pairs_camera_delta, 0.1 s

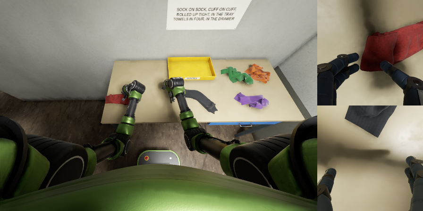R 73 -92 939, 0 45 89, 51 77 -39, 126, tips 0 -75 145, 12 74 147, -12 74 147. L -234 -63 921, -19 36 91, -88 -48 1, 39, tips 0 28 145, 12 -29 146, -12 -28 147. Base. Head 0 63. Camera 1674, 0 -45 -89

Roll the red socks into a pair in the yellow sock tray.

R: position x=+0 y=+0 z=+0 thumb thumb_x=+0 thumb_y=+0 thumb_z=+0 index index_x=+0 index_y=+0 index_z=+0 middle middle_x=+0 middle_y=+0 middle_z=+0 | L: position x=+0 y=+6 z=+12 rotation rx=+0.0 ry=+0.5 rz=-0.2 grip=+3 thumb thumb_x=+0 thumb_y=+2 thumb_z=+0 index index_x=+0 index_y=+0 index_z=+0 middle middle_x=+0 middle_y=-1 middle_z=+0 | base forward=+0 left=+0 turn_left=+0.0 | head pan=+0.1 tilt=+0.0
